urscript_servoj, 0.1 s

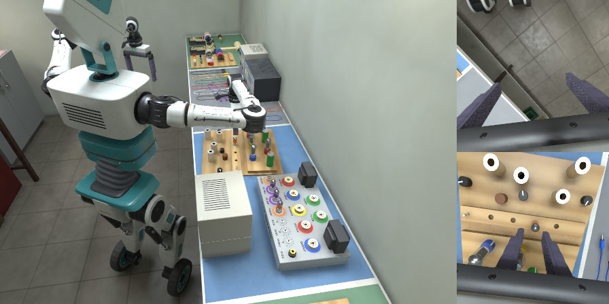R joints 72 71 -74 108 84 -91 102, 420 -367 118, 0 0 -100, 92 40 0, 35. L joints 113 36 -98 92 -71 95 -125, 480 177 283, 0 0 -100, 0 100 0, 128. Torso joints 363. Base. Camera -626 -763 916, 71 29 -64, 38 -93 -1
servoj([1.2613, 1.2354, -1.2983, 1.8798, 1.4703, -1.5829, 1.7886]) # right
rq_move(184) # right
servoj([1.9781, 0.6345, -1.7176, 1.5987, -1.2440, 1.6597, -2.1864]) # left
rq_move(0) # left
set_torso([0.363])
set_base([0.000, 0.000, 0.0000])

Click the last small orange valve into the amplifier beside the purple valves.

servoj([1.2199, 1.2229, -1.3149, 1.8710, 1.4352, -1.5291, 1.7930]) # right
set_base([0.000, 0.000, 0.0001])
